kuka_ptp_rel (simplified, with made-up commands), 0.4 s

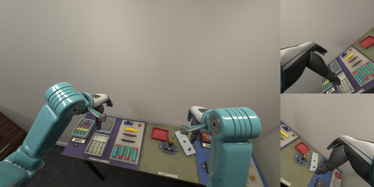R joints 16 -4 -20 136 -12 -115 12, 389 -135 1087, 0 0 -100, 100 0 0, 54, tips 15 -3 125, 15 89 124, 6 43 74. L joints 21 30 -19 141 22 -111 37, 385 214 1091, 0 0 -100, -100 0 0, 96, tips 15 12 123, 21 -106 124, 4 -106 125. Torso joints 438. Base. Camera 113 15 1500, 72 13 -69, 18 -98 0

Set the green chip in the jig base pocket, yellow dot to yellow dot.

R: PTP_REL {A1 -5.80, A2 17.32, A3 10.28, A4 5.67, A5 20.20, A6 4.33, A7 5.40}
R: GRIP(28.3)
R: SET_thumb({thumb_x 0.3, thumb_y 16.1, thumb_z -17.1})
R: SET_index({index_x 1.5, index_y -16.6, index_z -13.0})
L: PTP_REL {A1 -0.08, A2 0.08, A3 0.19, A4 0.05, A5 0.15, A6 0.05, A7 -0.04}
